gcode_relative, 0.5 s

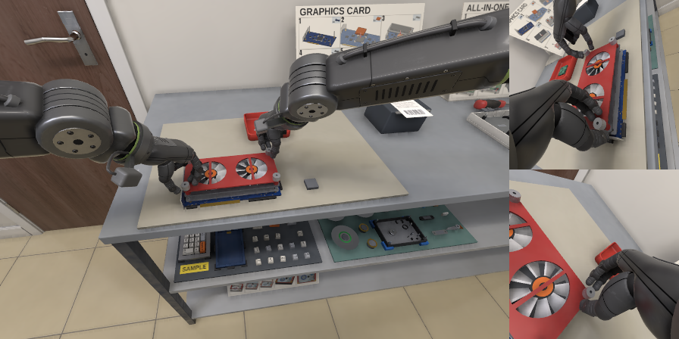R 509 -96 68, -2 -1 -100, 96 27 -2, 20, tips 12 23 105, 20 55 105, 5 56 105, -8 34 51, -18 33 46. L 431 83 67, -2 2 -100, -62 78 2, 22, tips 13 -22 104, 20 -57 105, 5 -56 105, -9 -34 54, -18 -33 47. Base. Camera 134 -11 386, 70 -10 -71, -14 -99 0

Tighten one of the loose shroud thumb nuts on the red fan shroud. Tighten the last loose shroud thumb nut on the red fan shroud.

T1 G91 G1 X0.4 Y-1.0 Z-1.6 A0.2 B-0.1 C58.2 S19.7
T1 M100 (thumb) -0.1 3.0 0.0
T1 M100 (index) 0.0 -1.6 0.2
T1 M100 (middle) 0.0 -2.6 0.0
T1 M100 (ring) 0.0 -0.1 3.2
T1 M100 (little) -0.2 -0.3 2.2
T2 G91 G1 X0.7 Y-0.7 Z-0.9 A0.3 B-0.1 C58.3 S20.4
T2 M100 (thumb) 0.1 -2.4 0.0
T2 M100 (index) 0.0 2.0 0.0
T2 M100 (middle) 0.0 2.5 0.0
T2 M100 (ring) 0.4 0.6 1.1
T2 M100 (little) -0.5 0.1 2.3
